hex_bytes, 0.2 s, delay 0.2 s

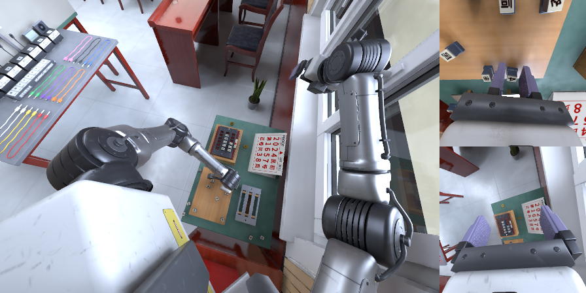R 286 356 372, 5 82 57, 91 19 -36, 94. L 47 839 108, 0 100 0, 46 0 89, 28. Base. Head 57 68. Camera 874, 0 93 37, 100 0 0

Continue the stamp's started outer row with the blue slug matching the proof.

800800800800800800000800800800800800800EC8800800800800800
